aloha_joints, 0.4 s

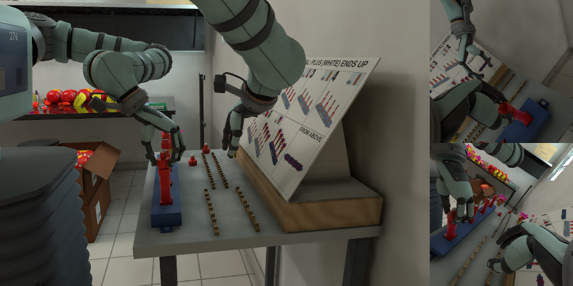R joints 111 43 -121 76 -25 59 92, 520 -72 932, -24 1 -97, 4 100 0, 30, tips 13 18 105, 18 60 105, 4 61 105. L joints 85 26 -79 121 81 -120 143, 388 -45 905, 0 0 -100, -99 14 0, 21, tips 13 -21 104, 18 -55 106, 3 -56 105. Torso joints 229. Base. Camera 405 -629 1107, 14 95 -28, 99 -15 0
[1.477, 0.449, -1.381, 2.107, 1.418, -2.090, 2.495, 0.26, 0.013, -0.021, 0.104, 0.018, -0.055, 0.106, 0.003, -0.056, 0.105, 1.940, 0.748, -2.113, 1.324, -0.437, 1.027, 1.599, 0.38, 0.013, 0.018, 0.105, 0.018, 0.060, 0.105, 0.004, 0.061, 0.105, 0.229, 0.000, 0.000, 0.000]

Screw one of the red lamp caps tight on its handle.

[1.337, 0.642, -1.264, 2.139, 1.206, -1.424, 1.350, 0.04, 0.014, -0.040, 0.099, 0.017, -0.042, 0.102, 0.003, -0.050, 0.103, 1.939, 0.749, -2.113, 1.324, -0.437, 1.027, 1.599, 0.38, 0.013, 0.017, 0.105, 0.018, 0.060, 0.105, 0.004, 0.060, 0.105, 0.229, 0.000, 0.000, 0.000]
